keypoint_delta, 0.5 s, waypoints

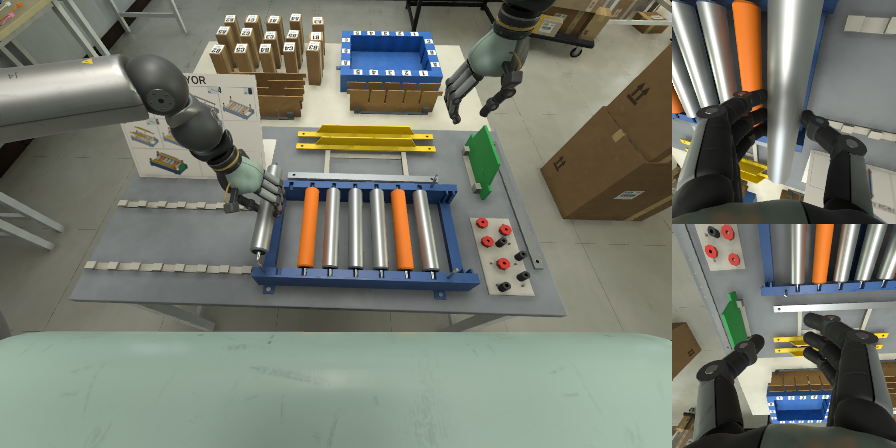R 283 361 484, 0 100 1, -100 0 0, 45, tips 0 -32 145, 23 31 146, 0 31 146, -23 31 146. L -166 521 349, 26 96 -1, -96 26 3, 35, tips 0 27 145, 23 -25 147, 0 -25 147, -23 -26 147. Base. Head 0 60. Camera 679, 0 87 50, 100 0 0

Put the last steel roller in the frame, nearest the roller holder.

R500500500505500500496500500t500500500i500500500m500500500r500500500 L530556500516496499487504499t500487496i500507499m500507498r500507498 B500500500
